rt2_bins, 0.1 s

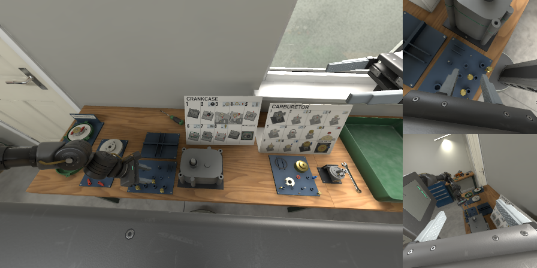R 411 -290 549, 10 97 -24, 99 -13 -8, 110. L 323 251 104, 15 -46 -87, -95 -32 0, 48. Base. Head 3 56. Camera 121 4 750, 56 3 -83, 5 -100 0

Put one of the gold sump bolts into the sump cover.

0 128 128 128 128 128 128 0 125 139 123 129 128 131 144 128 128 128 128 128
